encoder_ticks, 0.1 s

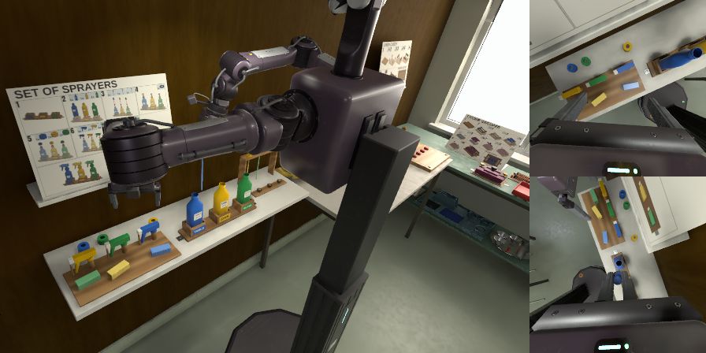R joints 101 2 -97 92 -65 6 108, 428 155 1175, 8 31 -95, 96 -27 -1, 13. L joints 105 88 -124 110 -57 -4 80, 423 398 1050, 23 -13 -96, -50 -87 0, 110. Torso joints 918. Base. Camera -351 731 1691, 55 -65 -53, -70 -70 13
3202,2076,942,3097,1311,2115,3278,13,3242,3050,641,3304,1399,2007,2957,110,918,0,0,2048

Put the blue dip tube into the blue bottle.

3193,2039,938,3050,1319,2112,3268,0,3243,3049,642,3307,1398,2005,2960,110,918,0,0,2048
